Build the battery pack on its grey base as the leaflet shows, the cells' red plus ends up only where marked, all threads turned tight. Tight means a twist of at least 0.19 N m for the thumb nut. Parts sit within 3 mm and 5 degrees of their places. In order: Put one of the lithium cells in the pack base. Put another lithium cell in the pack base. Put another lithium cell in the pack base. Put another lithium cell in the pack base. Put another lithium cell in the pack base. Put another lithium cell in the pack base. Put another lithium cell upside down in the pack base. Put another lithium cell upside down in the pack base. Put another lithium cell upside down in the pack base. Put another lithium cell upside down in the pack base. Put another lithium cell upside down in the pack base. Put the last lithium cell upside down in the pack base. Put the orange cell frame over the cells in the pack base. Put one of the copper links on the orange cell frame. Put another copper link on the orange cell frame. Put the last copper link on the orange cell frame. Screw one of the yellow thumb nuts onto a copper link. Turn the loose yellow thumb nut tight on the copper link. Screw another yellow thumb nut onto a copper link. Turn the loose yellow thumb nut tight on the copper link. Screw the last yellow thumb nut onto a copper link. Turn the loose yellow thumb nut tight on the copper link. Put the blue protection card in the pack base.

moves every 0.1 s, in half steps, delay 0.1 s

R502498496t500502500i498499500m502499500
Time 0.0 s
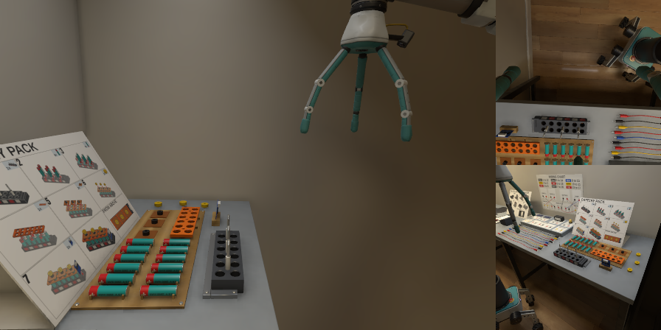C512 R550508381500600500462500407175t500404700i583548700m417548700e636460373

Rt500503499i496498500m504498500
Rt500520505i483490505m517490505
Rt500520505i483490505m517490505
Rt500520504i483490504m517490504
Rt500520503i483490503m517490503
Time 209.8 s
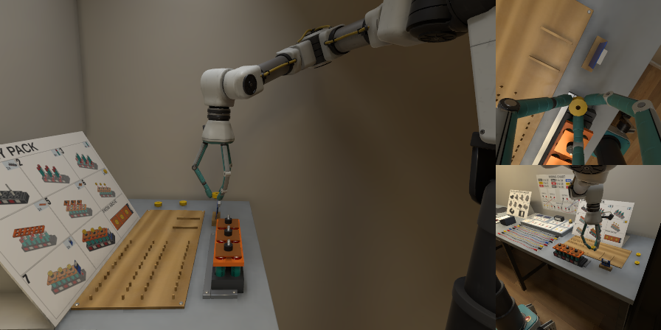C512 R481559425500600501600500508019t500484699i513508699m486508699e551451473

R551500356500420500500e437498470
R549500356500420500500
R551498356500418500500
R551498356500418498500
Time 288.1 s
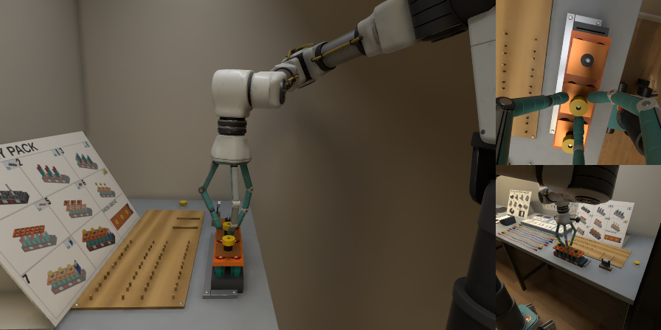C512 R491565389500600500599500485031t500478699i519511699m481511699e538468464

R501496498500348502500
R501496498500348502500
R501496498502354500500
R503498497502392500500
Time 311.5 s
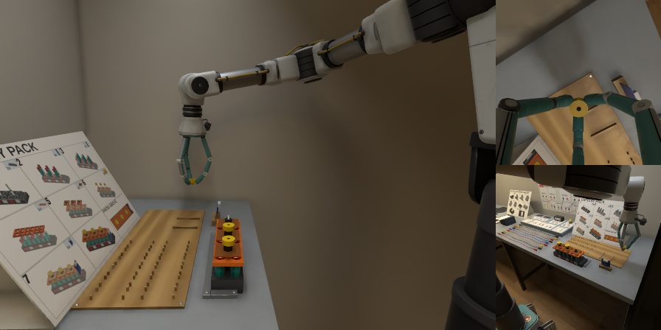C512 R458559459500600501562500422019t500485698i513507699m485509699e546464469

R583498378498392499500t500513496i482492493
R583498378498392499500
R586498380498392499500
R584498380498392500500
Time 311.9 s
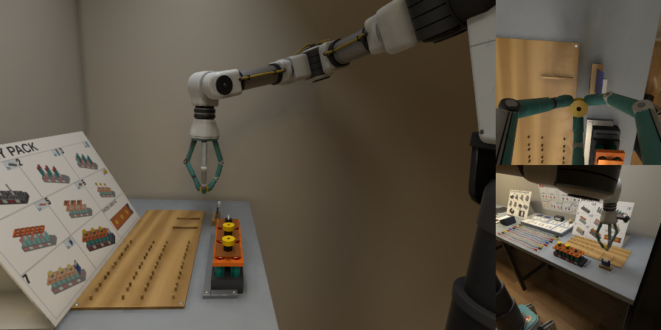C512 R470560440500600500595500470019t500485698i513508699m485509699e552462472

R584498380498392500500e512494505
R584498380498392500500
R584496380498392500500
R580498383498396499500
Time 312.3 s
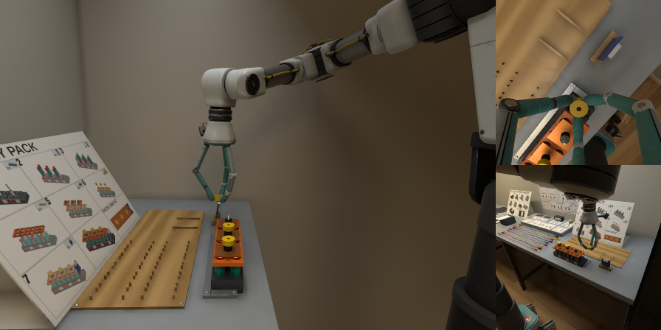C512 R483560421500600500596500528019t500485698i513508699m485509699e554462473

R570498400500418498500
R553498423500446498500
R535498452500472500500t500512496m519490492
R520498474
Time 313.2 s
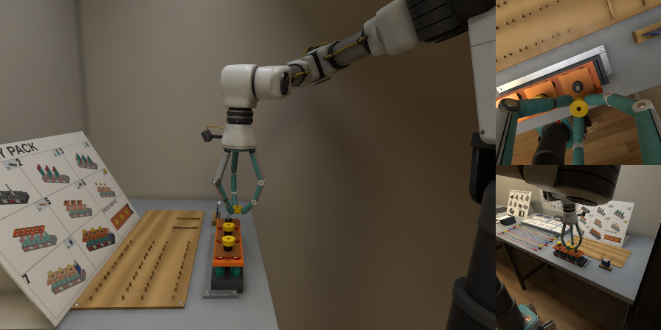C512 R495560404500600500573500568019t500485698i513508699m485509699e552465472

R482502502
R474504502
R472506503
R480506501
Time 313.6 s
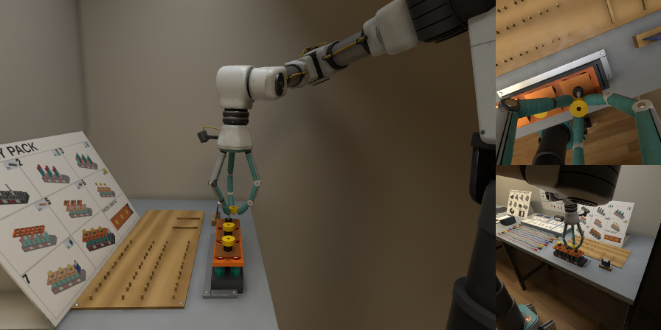C512 R492560404501600500573500568019t500485698i513508699m485509699e550465471

R490506500
R498506499500500502500
R501506498
R501510498
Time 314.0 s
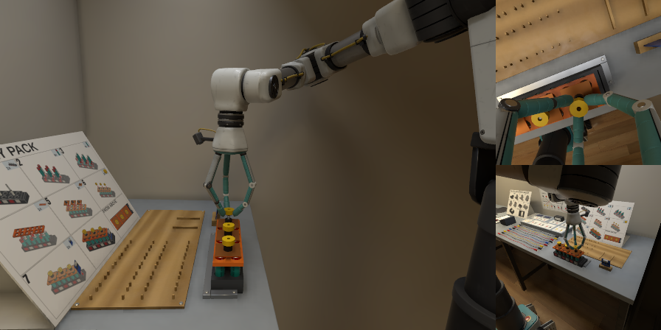C512 R490562405500600500573500568019t500485698i513508699m485509699e549466470

R503510497
R503512497i481492493m521489492
hold
Rt500509497i483494494m517490493
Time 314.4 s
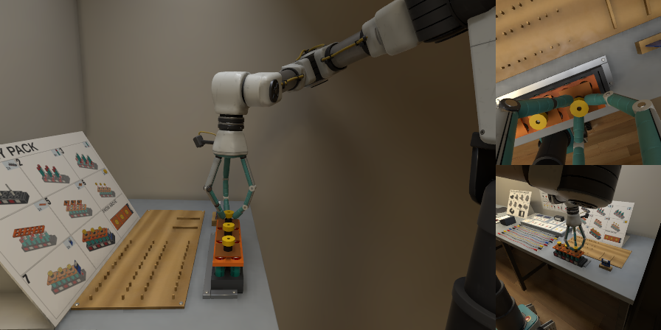C512 R490563405500600500573500568019t500485698i513508699m485509699e549467470

Rt500511497i481492493m519488493
Rt500512496i479492492m520488491
Ri479491492m521487491
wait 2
R501500498500548500500
R502500500500596498500
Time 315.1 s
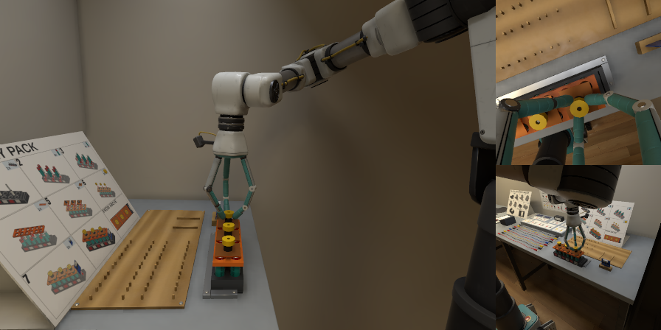C512 R490564405500600500573500568019t500486698i514508699m485509698e549467470

R502500500500638498500i478492492m520487492
R504500501500656498500e507498502
R504500499500662500500
R506500499502662500500
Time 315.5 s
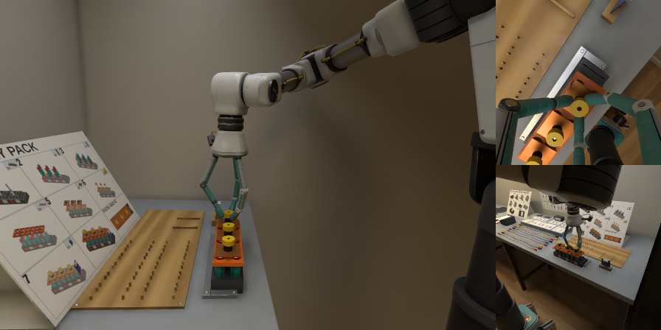C512 R490564405500600500600500506019t500485698i514508699m486509698e549468470

R506500499502662500500
R506500499500662500500
R505500497500664500500
R507500496500664500500
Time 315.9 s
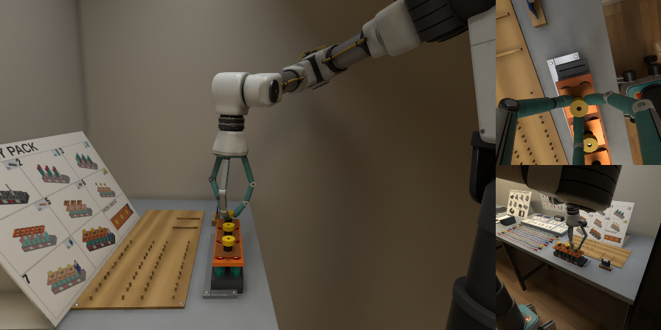C512 R490564405500600500569500427019t500485698i513508699m485509698e550468470

R507500496500664500500
R505500495500664500500e504502501
R505500495500664500500
R505500495500664498500
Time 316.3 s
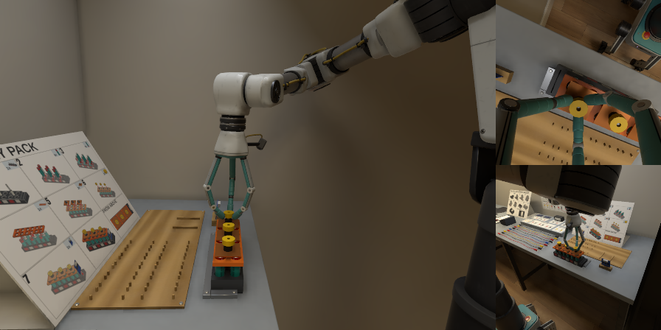C512 R491564405500600500487500401019t500485698i513507699m485508698e551469470

R504500493500662498500
R502500493500662498500
R502500493500662500500i479494492
R502500493500664500500e502502500
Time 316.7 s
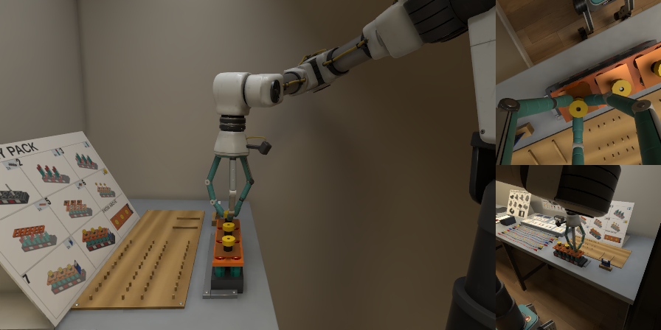C512 R491564405500600500416500446019t500485698i512508699m484508699e551471470

R502500493500664500500
R500500494500664500500
R501500496500664498500
R501500496500664498500t499512496i481492493m523489491
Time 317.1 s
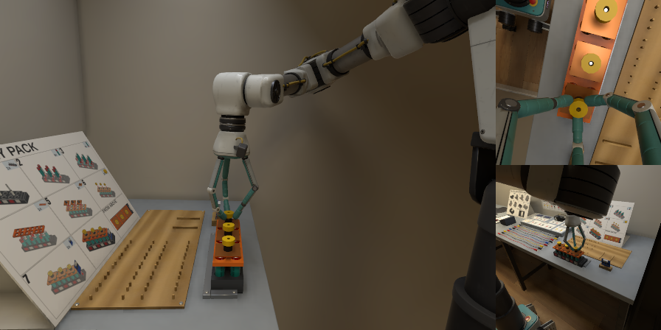C512 R490564404500600500405500530019t500485698i512509698m484508699e551472470

R499500496500662500500
R499500496500662500500
R500500498500662500500
R500500498500656500500e504502501
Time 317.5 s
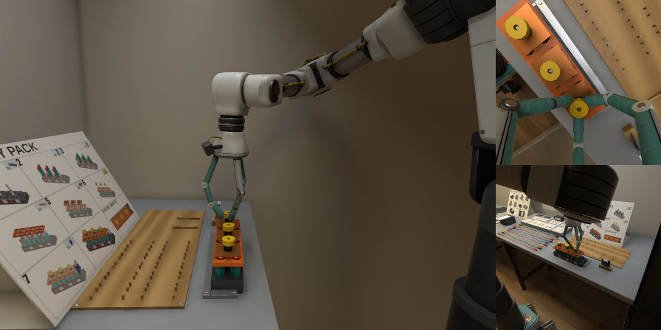C512 R490564404500600500462500593019t500486698i512508699m484509699e551474470

R501500498500616500500
hold
hold
R501500498500510500500
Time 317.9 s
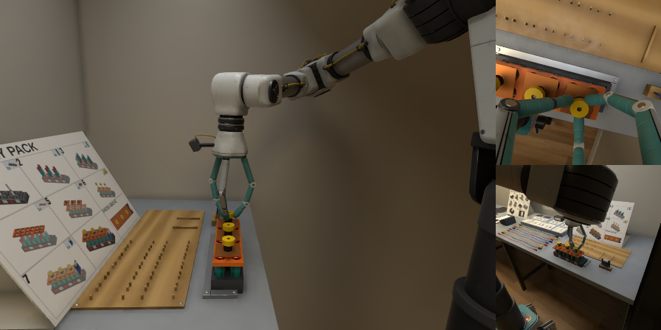C512 R490564404500600500520500598019t500486698i513509699m485510699e552474470

hold
hold
hold
R503500497500498500500t500505498i489496496m511493496
R503500497500488500500t500501500i500500501m500500501
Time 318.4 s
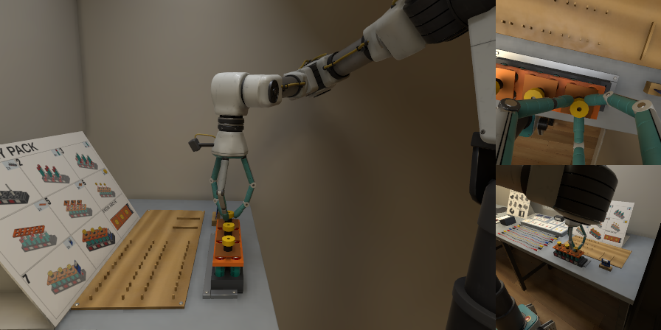C512 R490564405500600500523500597019t500486698i513508699m485510699e551474469

R503500497500450500500t500499500i501500500m499500500
R503500497500408500500t500498500i501501500m499501500
R504498499500372500500t500498500i501501500m499501500
R504498499500356500500t500498500i502500500m499502500
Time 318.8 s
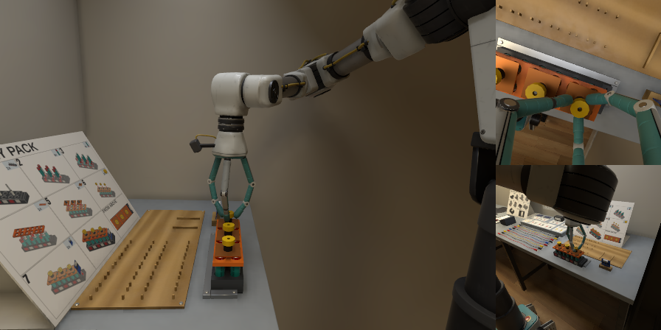C512 R490564404500600500503500600023t500484698i515510699m483510699e551474469

R504496499500350500500t500498500
R504498499500348500500t500498500i502501499
R504496499498346500500t500497501i502501500m499499500e501482504
R502498500498346500500t500497501m499499500
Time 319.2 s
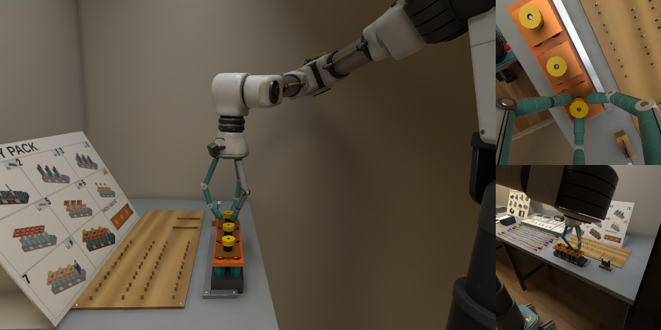C512 R490564404500600500439500579027t500482698i517510699m482512699e551473470

R502498500500346500500
R502498500500348500500i501500500
R502498500500348500500t500499500
R501496498500348500500
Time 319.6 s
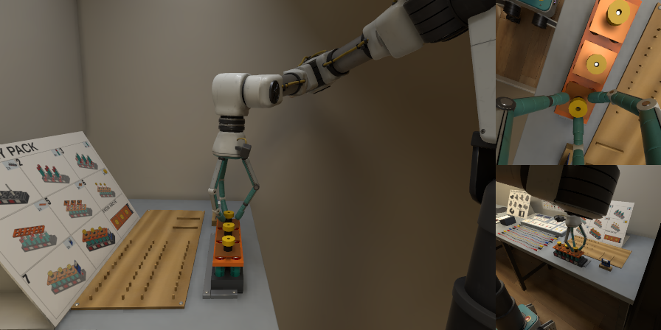C512 R490564405500600500400500497030t500479699i519511699m481511699e551471470

R501496498500346500500
R503498497500346500500
R503498497500346500500e499488502
R503498497500348500500
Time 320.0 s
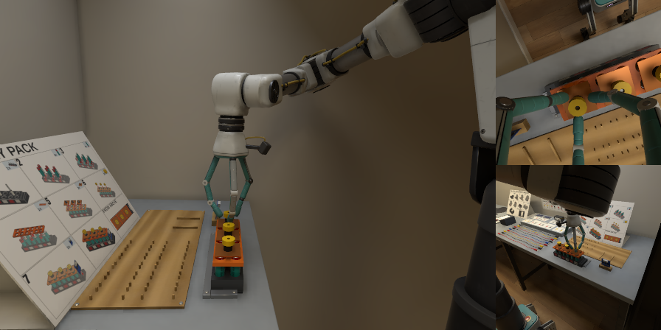C512 R490564405500600500427500432031t500478699i519511699m481511699e551471470

R502496500500348500500
R502498500500348500500
R502498500498346500500
R501498498498346500500
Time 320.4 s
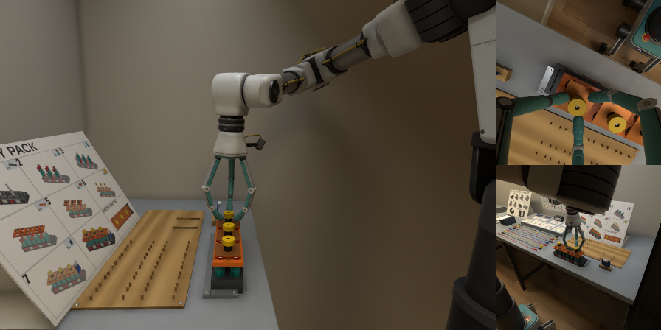C512 R490564405501600500511500401031t500478699i519511699m481511699e550470470

R501498498498346500500e501486504
R501498498500348502500
R501496498500348502500
R503498497500348502500
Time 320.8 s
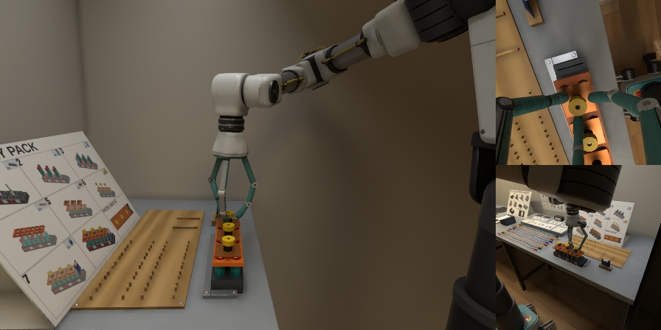C512 R490564405501600499575499433031t500478699i519511699m481511699e550468470

R502496500500346500500
R504498499500346500500
R502498500500346500500
R503498497498356500500
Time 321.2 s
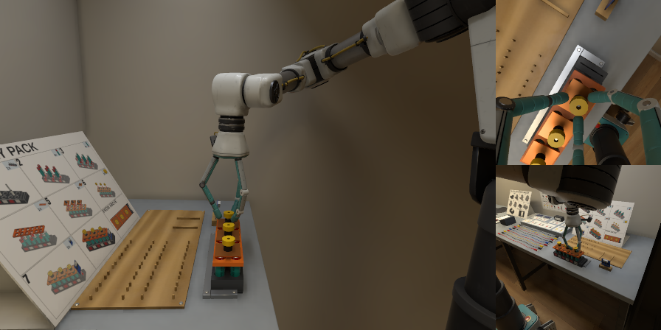C512 R490564405500600500598500520031t500478699i519511699m481511699e549468470

R501496498498394500500
R501496498500438500500
hold
hold
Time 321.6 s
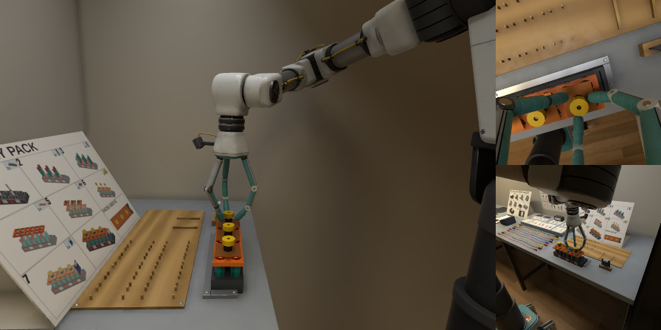C512 R490564405500600500566500575031t500478699i519511699m481511699e549467470

hold
hold
R503498497500502500500t500504500i496498500m504498500
R503498497500504500500
R503498497500506500500t500504500i496498500m504498500
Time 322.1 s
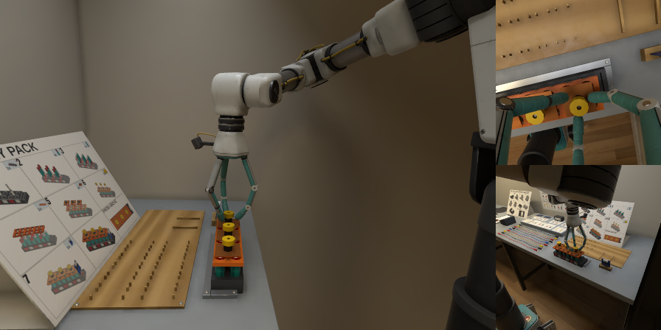C512 R490564405501600500563500577029t500479699i518511699m482510699e549467470

R501498498500514500500t500501500i499499500m501500500
R502498500500550500500t500504499i493496498m506496498e503490503
R501498498500594500500t500509497i487492495m513493495
R501498498500628500500t500507497i489494496m510494496
